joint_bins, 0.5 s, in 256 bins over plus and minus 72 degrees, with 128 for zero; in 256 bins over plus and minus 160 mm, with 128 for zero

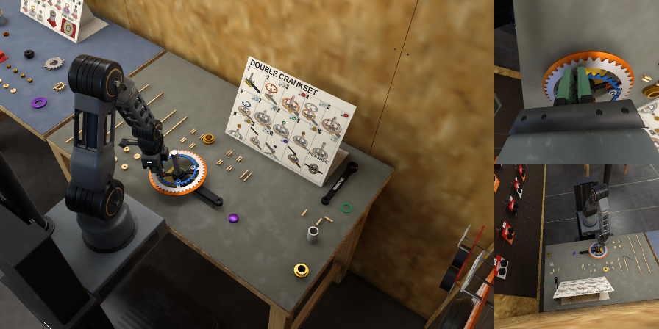R joints -16 20 142 0 18 -104, 332 77 73, 0 0 -100, 86 51 0, 8. Torso joints 584. Base. Camera -278 -723 1273, 51 36 -78, 58 -82 0

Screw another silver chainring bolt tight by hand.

128 130 124 128 131 196 0 128 128 128 128
